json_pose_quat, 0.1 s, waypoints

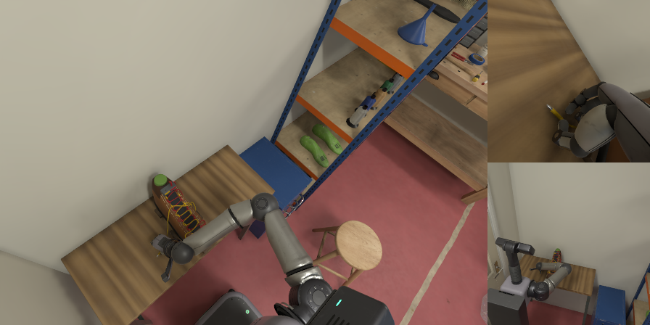R 505 33 6, 0 0 -100, 98 21 0, 5, tips 14 27 91, 15 52 92, 5 36 62, -8 34 55. Base. Camera 251 88 1043, 27 -46 -84, -68 -71 17
{"arm": {"position": [0.505, 0.033, 0.006], "rotation": [0.001, 0.628, 0.778, 0.000], "gripper": 0.005, "thumb": [0.014, 0.027, 0.091], "index": [0.015, 0.052, 0.092], "middle": [0.005, 0.036, 0.062], "ring": [-0.008, 0.034, 0.055]}, "base": [0.000, 0.000, 0.000]}

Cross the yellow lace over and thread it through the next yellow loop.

{"arm": {"position": [0.506, 0.035, -0.002], "rotation": [0.002, 0.603, 0.798, 0.001], "thumb": [0.015, 0.027, 0.091], "index": [0.015, 0.053, 0.092], "middle": [0.005, 0.036, 0.063]}}
